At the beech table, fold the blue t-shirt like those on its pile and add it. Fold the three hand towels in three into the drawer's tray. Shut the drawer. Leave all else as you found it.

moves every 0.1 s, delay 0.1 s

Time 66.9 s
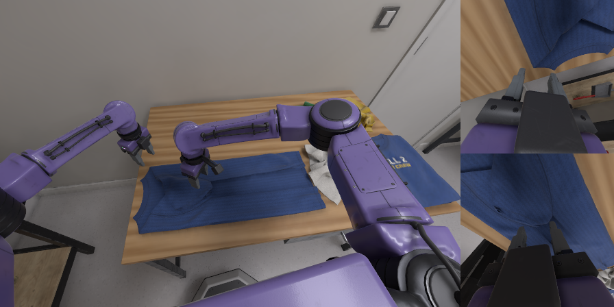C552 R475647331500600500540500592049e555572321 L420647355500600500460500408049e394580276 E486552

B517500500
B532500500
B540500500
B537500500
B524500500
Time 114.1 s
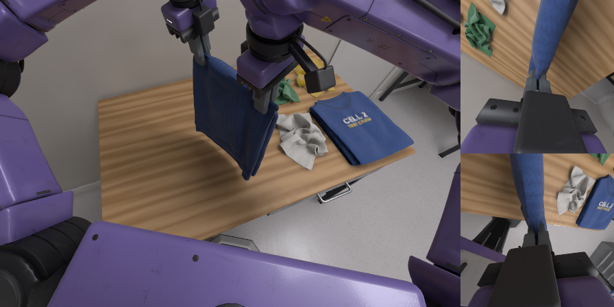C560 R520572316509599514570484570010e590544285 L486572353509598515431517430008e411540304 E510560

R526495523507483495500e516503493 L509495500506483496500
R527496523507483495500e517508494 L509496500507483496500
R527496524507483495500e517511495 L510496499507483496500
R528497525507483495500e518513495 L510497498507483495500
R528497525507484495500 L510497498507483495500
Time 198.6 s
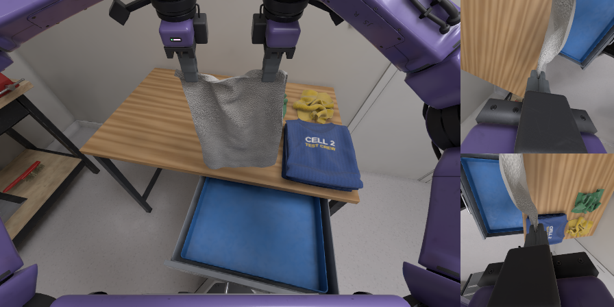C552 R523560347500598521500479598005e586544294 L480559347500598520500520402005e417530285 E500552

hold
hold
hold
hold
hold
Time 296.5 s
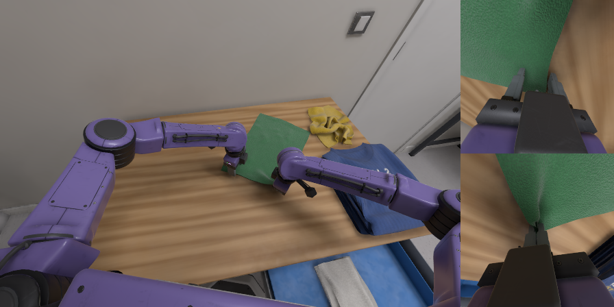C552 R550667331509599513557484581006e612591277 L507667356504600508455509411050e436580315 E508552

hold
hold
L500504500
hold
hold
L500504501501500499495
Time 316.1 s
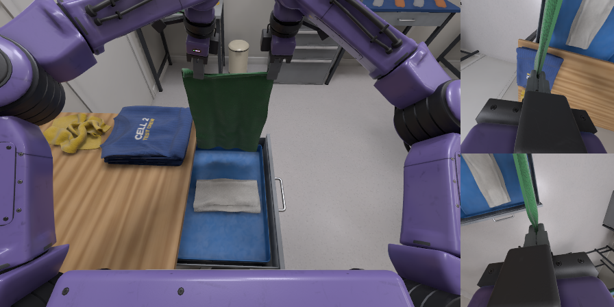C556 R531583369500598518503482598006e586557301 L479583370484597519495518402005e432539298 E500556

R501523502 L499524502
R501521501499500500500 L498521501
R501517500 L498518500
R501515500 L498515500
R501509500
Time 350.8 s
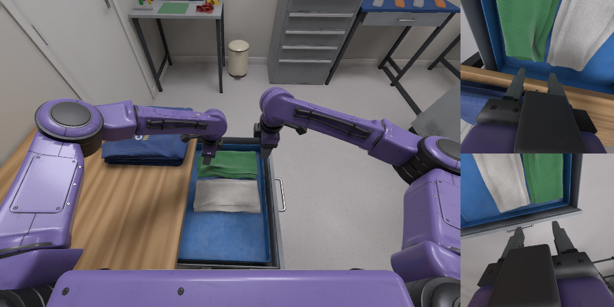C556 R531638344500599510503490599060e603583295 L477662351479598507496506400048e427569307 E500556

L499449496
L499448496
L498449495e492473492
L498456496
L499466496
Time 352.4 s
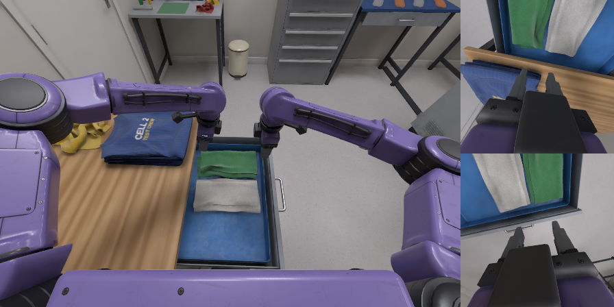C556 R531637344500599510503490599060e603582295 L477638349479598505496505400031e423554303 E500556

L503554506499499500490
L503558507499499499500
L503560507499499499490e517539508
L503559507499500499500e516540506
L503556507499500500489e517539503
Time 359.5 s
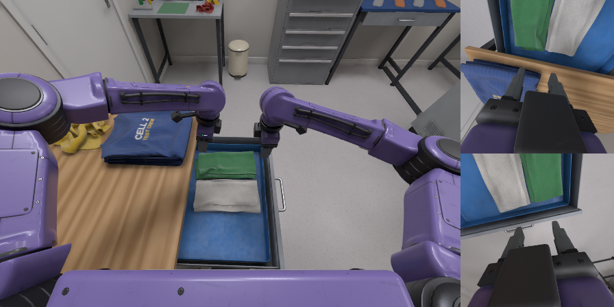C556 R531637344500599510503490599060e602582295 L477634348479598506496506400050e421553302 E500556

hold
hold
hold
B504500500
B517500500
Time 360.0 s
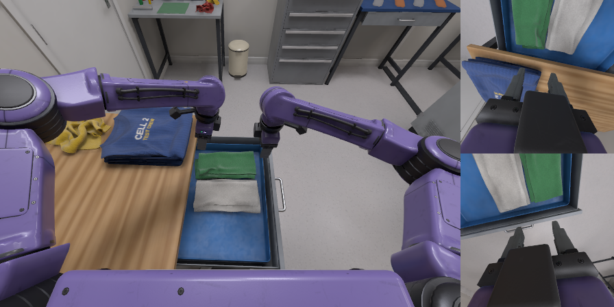C556 R531637344500599510503490599060e602582295 L477632348479598506496505400050e421552302 E500556

B532500500
B542500500
B540500500
B529500500
hold
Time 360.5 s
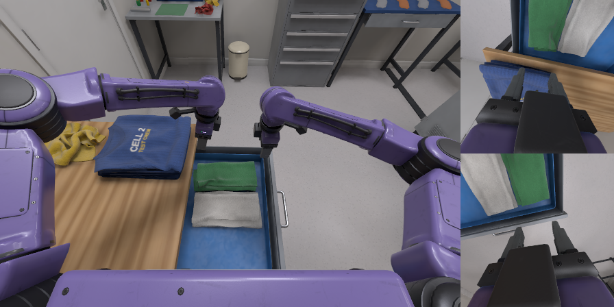C557 R531638343500600510503490599060e603582291 L477633347479598505496504400050e421552298 E500556

hold
hold
hold
hold
hold
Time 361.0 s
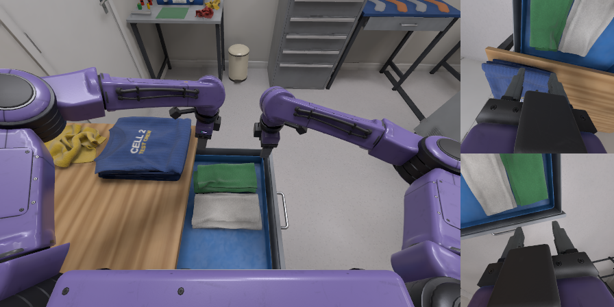C556 R531636345500599511503489599060e603583297 L477631349479598507496506400050e421552304 E500556

hold
hold
hold
hold
hold
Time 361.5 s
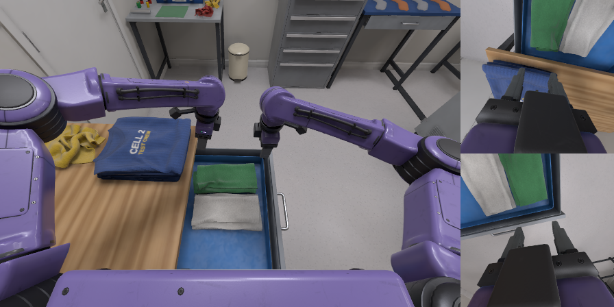C556 R531637345500599511503489599060e602583295 L477632349479598506496505400050e421552303 E500556

hold
hold
L494498498501498499500
L488496497501495498500
L481495497501492497500
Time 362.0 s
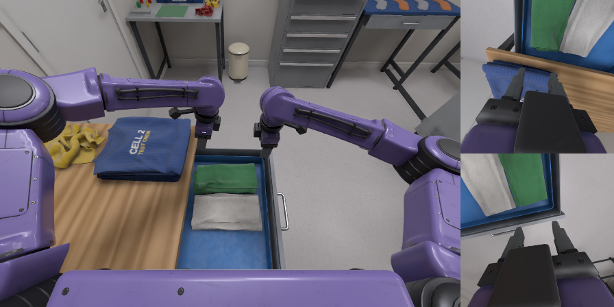C556 R531637344500599510503490599060e602582295 L476632348479598506496505400050e421552302 E500556

L476494497501490496500
L472493496501489495500
L467491495502487495500e465497483
L462491494502485494500
L458491494503483493500
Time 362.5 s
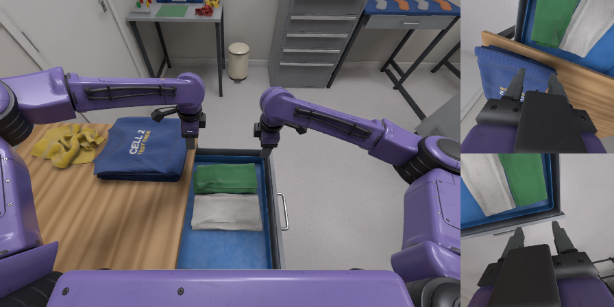C556 R531637344500599510503490599060e602582294 L467630347484599505510507401050e411550297 E500556

L453492495503482492500
L449492495503480492500
L445493495502479492500e454508464
L443494496502478492500e455513462
L442496498502478492500
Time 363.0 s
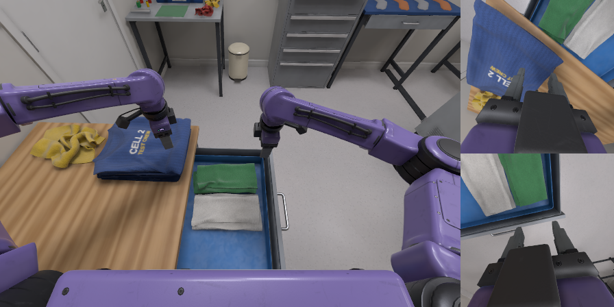C556 R531637344500599510503490599060e603582295 L446626345494600507538509408050e393550286 E500556

L440498499502477494500
L438500500501476496500
L436501501500475499500
L434502502499474501500
L432503502498474502500e486511480
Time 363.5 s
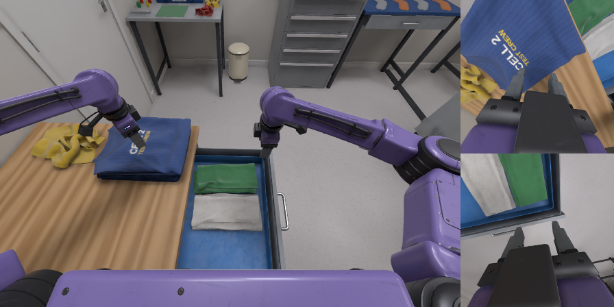C556 R531637344500599510503490599060e603582295 L421626345499600508566507426050e379555271 E500556

L430504503498474502500e488512483
L430506502498474501500
L432506503498474501500
L435507503498474502500
L439507503498474502500
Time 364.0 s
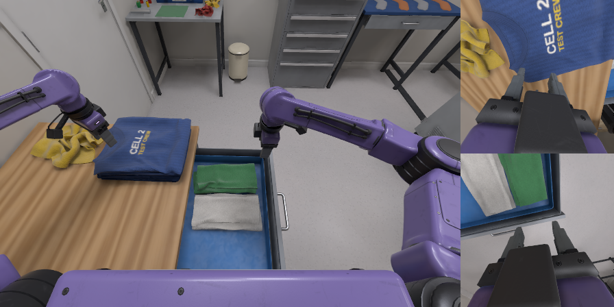C556 R531637344500599510503490599060e603583295 L397627346496600505587506451050e374560264 E500556

L444508503498475502500
L450508503499477502500
L456509503499479502500e502504505
L460511504500482502500e502506507
L463513505500484501500
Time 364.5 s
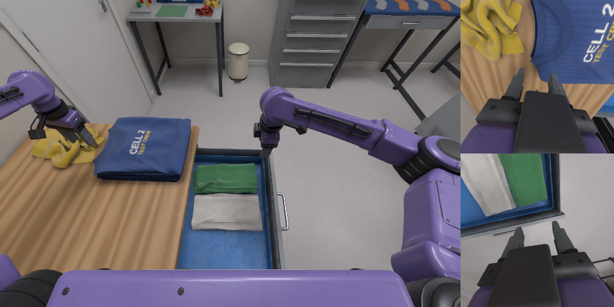C556 R531637344500599510503490599060e603582295 L373631347493600500599507485050e374560265 E500556

L466516505501485501500
L469518506501486501500
L472519506501487501500
L476519506501488501500
L480518506501489501500
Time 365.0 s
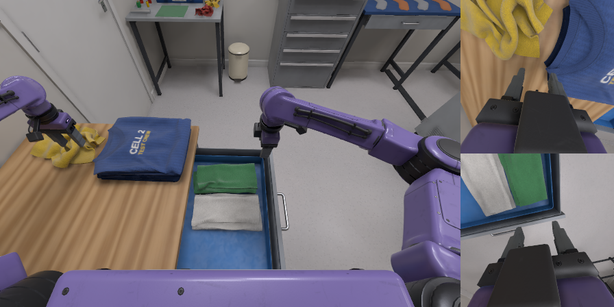C556 R531637344500599510503490599060e603582295 L359638350492600499600508506050e376563269 E500556

L484517505500489501500
L487515505500491501500
L489514504500492501500
L492512504501494501500
L494510503501494501500
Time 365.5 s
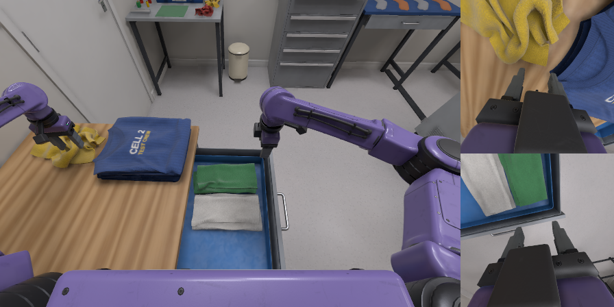C556 R531637344500599510503490599060e603582295 L354644352492600498598508518050e379566275 E500556

hold
L498503501
hold
hold
hold
L501505501
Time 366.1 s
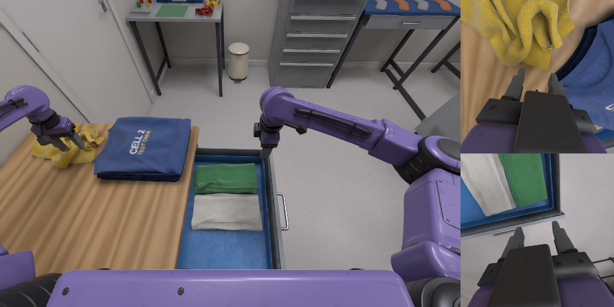C556 R531637344500599510503490599060e603582295 L352646352491600498597509523050e380567277 E500556

L501510502
L502517503
L502522504
L503526505
L503527505
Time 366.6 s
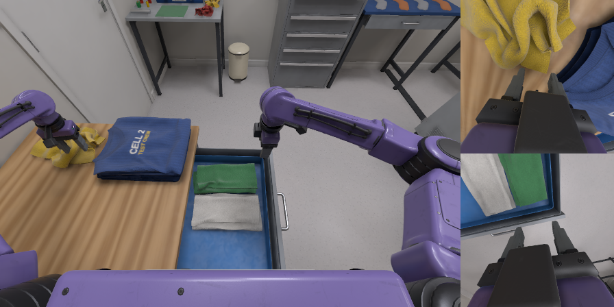C556 R531637344500599510503490599060e603582295 L353652353491600498597509523050e381569279 E500556

L502525504
L502523503
L501520502
L501518501
L500515500
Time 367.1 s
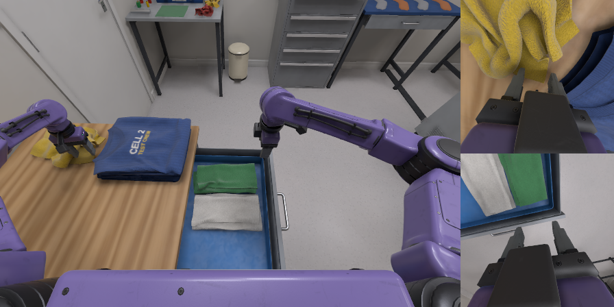C556 R531637344500599510503490599060e603582295 L353662355491600498597509523050e385574283 E500556

L500513500
L500511500
L500509500
L500507500
hold
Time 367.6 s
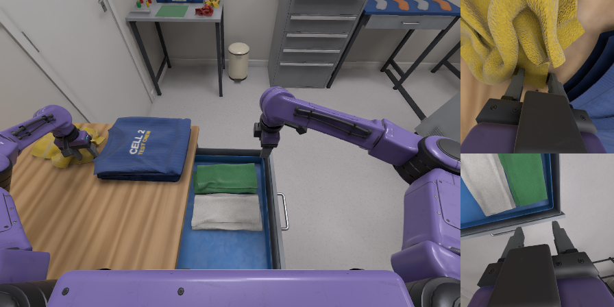C556 R531637344500599510503490599060e603582295 L353667355491600498597509523050e386577285 E500556

L500502500
hold
hold
L498502499499500501494
L497502499499500502489
L495502499499500503500
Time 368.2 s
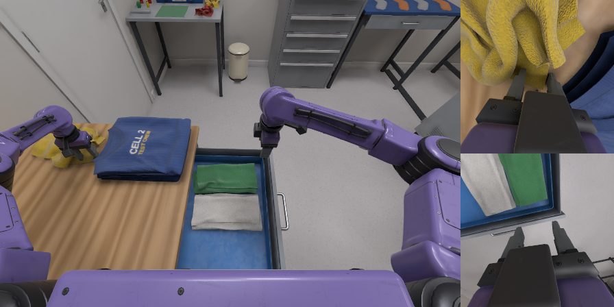C556 R531637344500599510503490599060e602582295 L353667355491600498597509523046e386578285 E500556

L495502499499500503493
L494502498499500504500
L494502499499500504494
L493502498
L494502499499500503493
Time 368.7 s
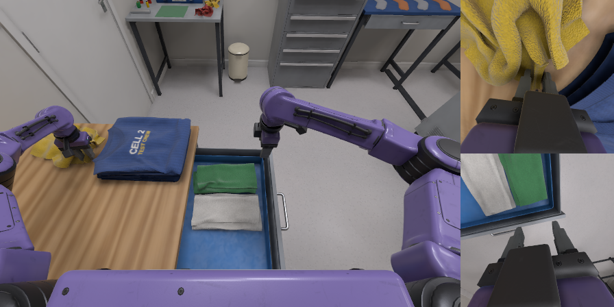C556 R531637344500599510503490599060e602582295 L352667355488599497596513523027e386578286 E500556

L493502499
L494502499500500502494
L494502499
L494501499500500501493
L494501499
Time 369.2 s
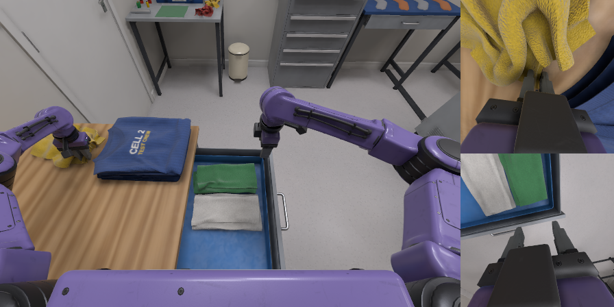C556 R531637344500599510503490599060e602582295 L350667354485599497596516523014e387578286 E500556

L495501499500500500493
hold
L498502499
hold
hold
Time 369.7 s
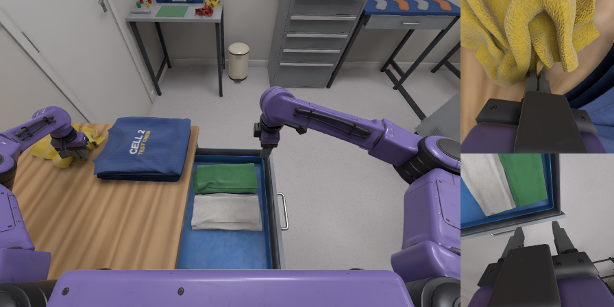C556 R531637344500599510503490599060e602582295 L348667354485599497596516523007e386578285 E500556

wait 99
L499500499e498502498
L499498498e496500495
L499495497499501500500
L499492495
L498489494500502500500
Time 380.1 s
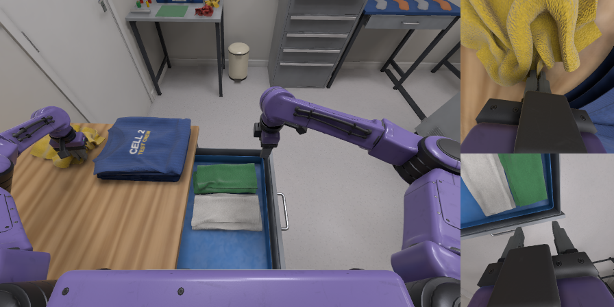C556 R531637344500599510503490599060e603582295 L348666353485599497596516523007e386578284 E500556

L498487492
L497487489500502500500
L496488487500502500500
L494490481500503500500
L493491477500504500500
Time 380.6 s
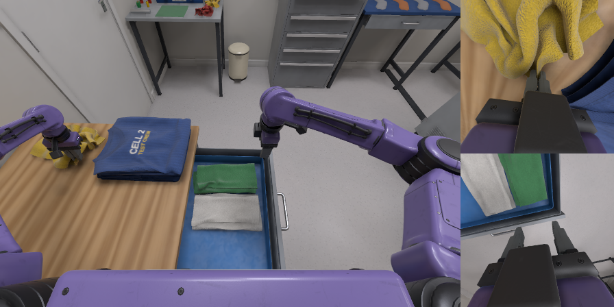C556 R531637344500599510503490599060e603582295 L347662350484599497597516520007e382573280 E500556

L491491470500505499500
L490492464500505499500
L488493459500505499500
L489494455499505500500
L489495453499505500500
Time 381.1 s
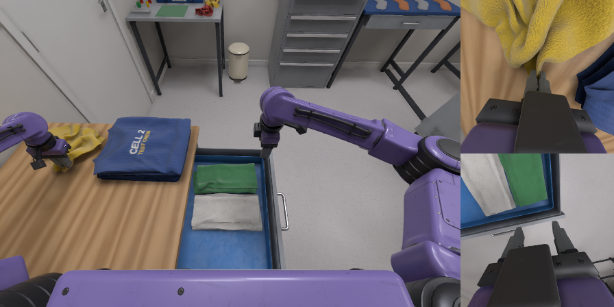C556 R531637344500599510503490599060e603582295 L343658338484599498598516514007e373569266 E500556

L491496453499505500500
L492498454500505500500
L494499456500505500500
L495500458500504500500e497532449
L496500460499504500500e502529453
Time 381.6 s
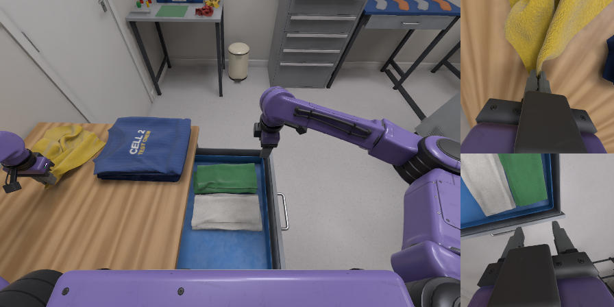C556 R531637344500599510503490599060e603582295 L339656320484599499598516507007e367577242 E500556

L496500460499504500500
L496500460499504500500
L497501461499504500500
L497502461499504500500
L498502463
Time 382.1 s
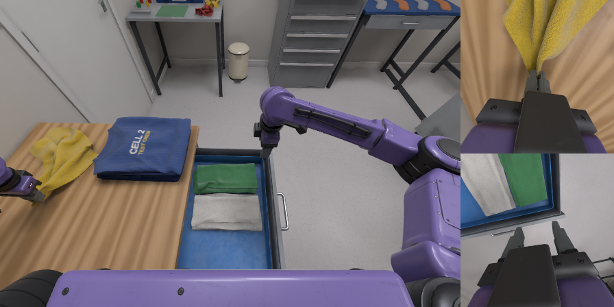C556 R531637344500599510503490599060e603582295 L338657304484599500599516501007e369588224 E500556

L498502464500503500500
L499503467500503500500
L499503470500503500500e513513474
L499504474499503500500e512511478
L499503478
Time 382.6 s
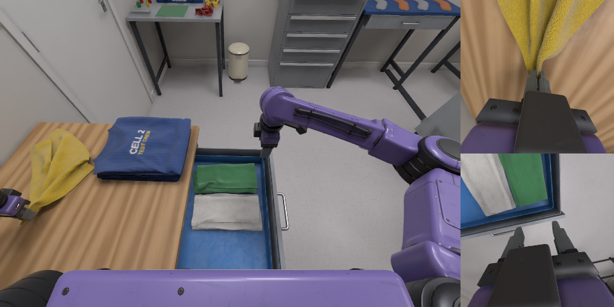C556 R531637344500599510503490599060e603582295 L337658290484599501599516497007e374594211 E500556

L499503481499502500500
L500503485
L500501490
L500501495500501500500
hold
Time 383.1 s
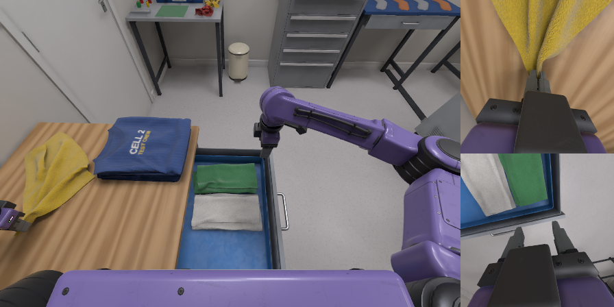C556 R531637344500599510503490599060e603582295 L337659283484599501599516495007e377597205 E500556

hold
hold
B499500500
B491500500
B477500500
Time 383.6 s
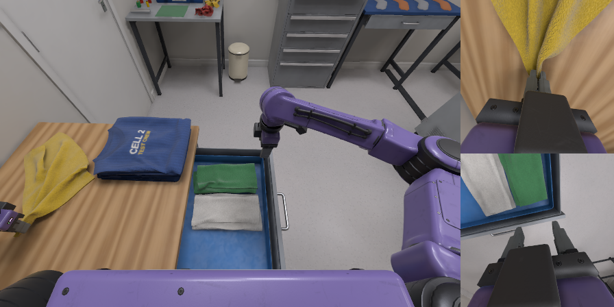C556 R531637344500599510503490599060e603582294 L336659282484599501599516494007e377597204 E500556

B461500500
B449500499
B442500499
B441500499
B448500500
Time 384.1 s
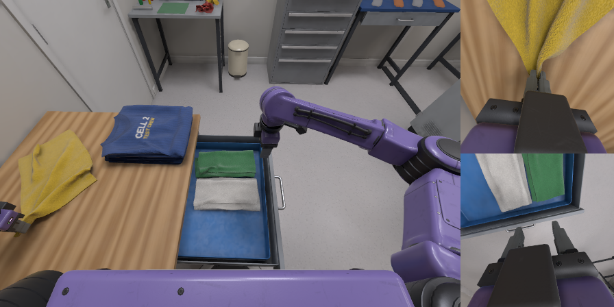C556 R531637345500599511503489599060e603583298 L336659282484599501599516494007e377597208 E500556

B460500500
B476500500
hold
hold
hold
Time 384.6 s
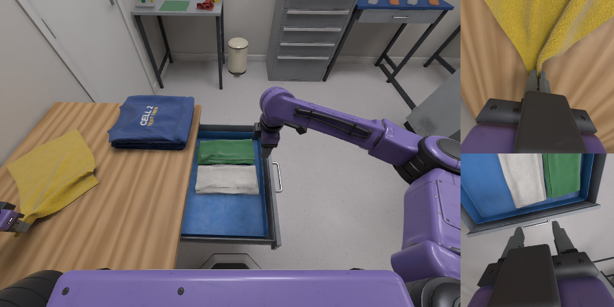C556 R531637345500599511503489599060e603583296 L336659283484599501599516494007e377597205 E500556

hold
hold
hold
hold
hold
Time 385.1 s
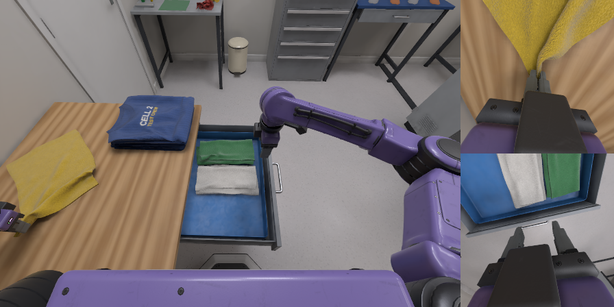C556 R531637345500599511503489599060e603582295 L336659282484599501599516494007e377597205 E500556

hold
hold
hold
L501500501
L501500502 B500500501
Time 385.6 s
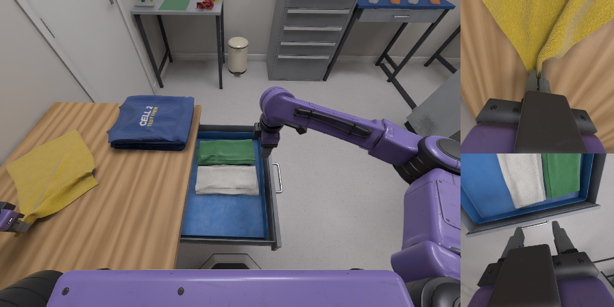C556 R531637344500599510503490599060e603582295 L336659282484599501599516494007e377597205 E500556

B500500502
R499500500 B501500503
R498500500 L501500501500501500500 B501500504
R497500501500499500500 L501500502 B501500505
R497500501 L502500503 B501500506
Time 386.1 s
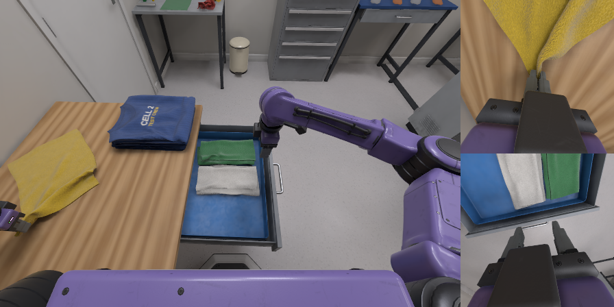C556 R531637344500599510503490599060e602582295 L337659283484599501599516494007e377597205 E500556

R497500501 L502499504500501500500 B501500507
R497500501 L503499505 B501500508
R497500501 L503500506500502500500 B501500509
R497500500500499500500 L504500507 B502500510
R498500500 L504500509500502500500 B502500510
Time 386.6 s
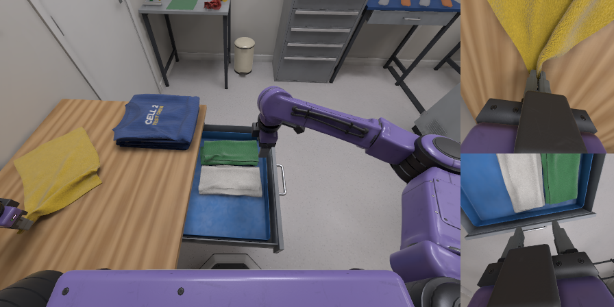C556 R530637345500599510502490599060e602582295 L338659285484599501598516492007e376596206 E500556

R498500500 L505500511500502500500 B502500511
L506500512500503500500 B502500512
R498499500 L507500511500503500500 B502500513
R498500501 L507500512500503500500 B502500514
R498500501 L508499513500503500500 B502500514
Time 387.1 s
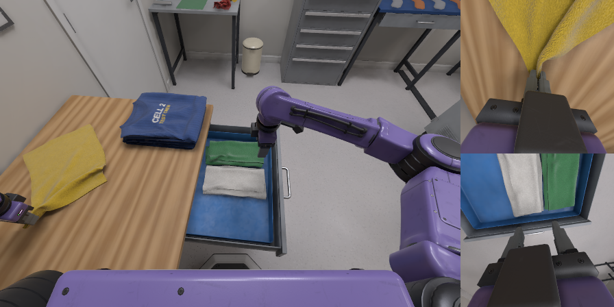C556 R529637345500599510501490599060e601582295 L340659289484599501598516489007e375595209 E500556

R498500501500499500500 L508499514500503500500 B503500515
R498500500 L509499516501504500500 B503500516
R498500500 L510500517501504500500e496499511 B503500517
R498500500 L510500517500504500500e496500512 B503500517
R498500500 L511500517500504500500e495497513 B503500518
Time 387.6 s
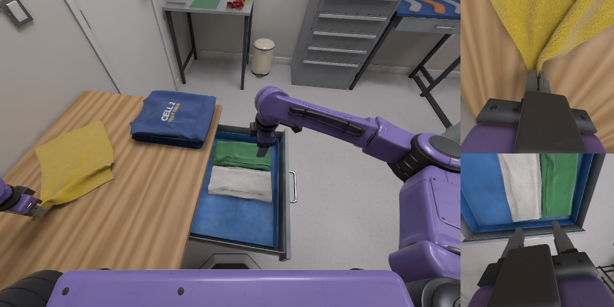C556 R528637345500599510500490599060e600582296 L343659294484599502597516485007e373594212 E500556

R498500500 L512500518500504499500e494495514 B503500519
R498500500500499500500 L512500519500504499500 B503500520
R498500500 L513500519500504500500 B503500520
R498500500 L514499520500505500500 B503500521
R498500500 L515499521500505500500 B504500521
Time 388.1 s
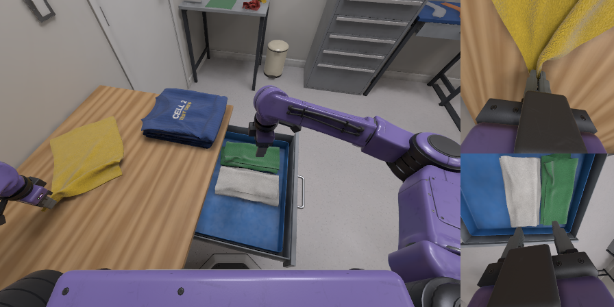C556 R527637345500599510500490599060e599582297 L348659301484599503597516480007e371591218 E500556

R498500500 L516500521500505500500 B504500522
L516500522500505500500 B504500522
R498500501 L517500522500505500500 B504500523
L517499522501506500500 B504500524
L518499522501506500500 B504500524
